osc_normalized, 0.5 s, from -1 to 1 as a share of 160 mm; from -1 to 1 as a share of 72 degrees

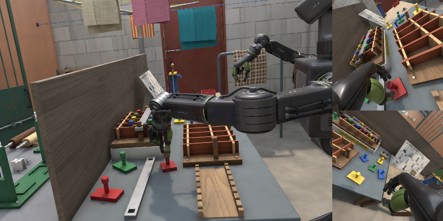R 302 -452 214, 0 0 -100, 100 0 0, 15, tips 15 32 124, 24 62 126, 6 62 126, -10 40 66, -22 39 60. L 569 185 65, 0 0 -100, -46 89 0, 34, tips 14 -22 125, 24 -71 126, 6 -72 125, -10 -40 66, -21 -39 59. Base. Camera 304 1047 436, 27 -93 -24, -96 -26 -9

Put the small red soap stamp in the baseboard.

[0.000, 0.000, 0.000, 0.000, 0.000, 0.000, 0.68, 0.000, 0.000, 0.000, 0.000, 0.000, 0.000, 0.000, 0.000, 0.000, 0.000, 0.000, 0.000, 0.000, 0.000, 0.000, 0.000, 0.000, 0.000, 0.000, 0.000, 0.000, 0.71, 0.004, -0.070, 0.000, -0.002, 0.078, -0.003, 0.000, 0.061, 0.000, 0.000, 0.000, 0.000, 0.000, 0.000, 0.000, 0.000, 0.000, 0.000]
